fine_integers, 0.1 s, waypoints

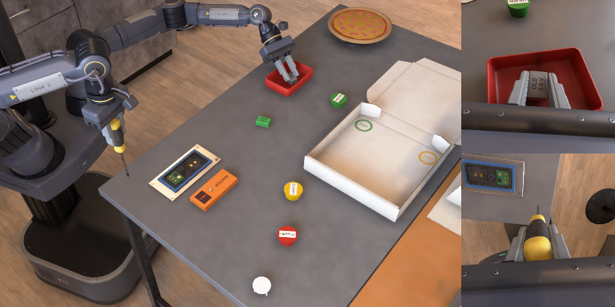R 421 -172 238, 0 0 -100, -12 -99 0, 29. L 669 440 27, 66 -43 -62, -55 -84 0, 27. Camera 1039 -834 1085, -29 61 -74, 92 39 -4
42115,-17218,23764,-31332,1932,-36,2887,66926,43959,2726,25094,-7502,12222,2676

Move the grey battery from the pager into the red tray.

42104,-17225,23793,-31327,1932,-35,0,66925,43950,2724,25080,-7620,12150,4176
